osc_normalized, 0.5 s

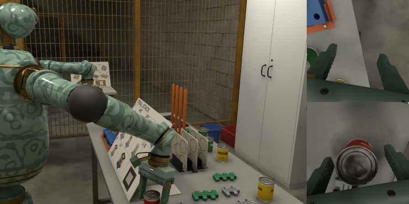R 232 -571 47, -20 0 -98, 1 100 0, 82. L 514 187 159, 1 0 -100, -61 79 0, 66. Base. Camera -359 -1138 563, 70 67 -23, 69 -72 1

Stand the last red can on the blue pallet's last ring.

[0.000, -0.004, 0.057, 0.000, 0.000, 0.000, 0.26, 0.000, 0.000, 0.000, 0.000, 0.000, 0.000, -0.20, 0.000, 0.000, 0.000]
